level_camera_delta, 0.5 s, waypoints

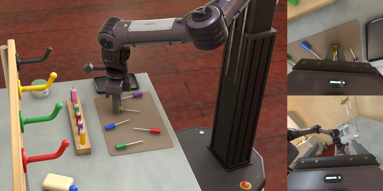R -202 588 1483, 35 7 -93, -87 39 -30, 110. L -60 928 1233, 1 100 1, 17 -1 99, 14. Camera 1724, 2 58 81, 100 -3 0

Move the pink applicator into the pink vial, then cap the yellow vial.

R500500500500500500500 L478357452489489523486
